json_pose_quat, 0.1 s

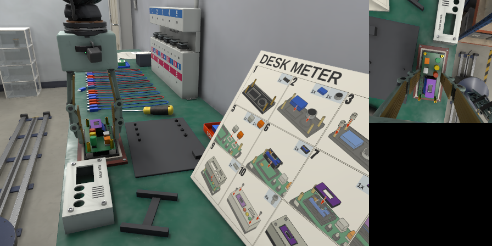R 698 250 48, 0 0 -100, -64 -77 0, 73. Base. Camera 1214 -178 346, -48 79 -40, 85 52 1
{"arm": {"position": [0.698, 0.250, 0.048], "rotation": [0.000, -0.941, 0.338, 0.001], "gripper": 0.073}, "base": [0.000, 0.000, 0.000]}

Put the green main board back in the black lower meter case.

{"arm": {"gripper": 0.082}}
